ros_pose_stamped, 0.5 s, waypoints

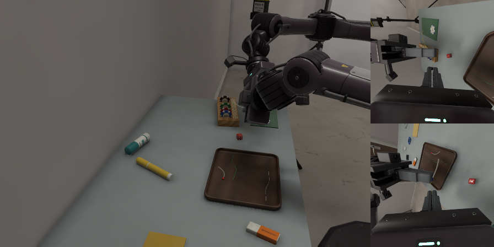R 555 134 119, -16 75 -64, 39 -55 -74, 1. L 594 160 131, 27 -79 -55, 3 57 -82, 4. Camera 591 947 462, 19 -87 -44, -98 -22 0
right_pose: {position: {x: 0.5545, y: 0.1340, z: 0.1190}, orientation: {x: -0.880, y: -0.218, z: -0.013, w: 0.421}}
right_gripper: {position: 0.0009}
left_pose: {position: {x: 0.5939, y: 0.1603, z: 0.1306}, orientation: {x: -0.049, y: 0.878, z: -0.459, w: 0.127}}
left_gripper: {position: 0.0041}

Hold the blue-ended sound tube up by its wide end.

right_pose: {position: {x: 0.5589, y: 0.1330, z: 0.1190}, orientation: {x: -0.880, y: -0.218, z: -0.013, w: 0.421}}
right_gripper: {position: 0.0049}
left_pose: {position: {x: 0.5941, y: 0.1593, z: 0.1307}, orientation: {x: -0.044, y: 0.879, z: -0.458, w: 0.123}}
left_gripper: {position: 0.0050}
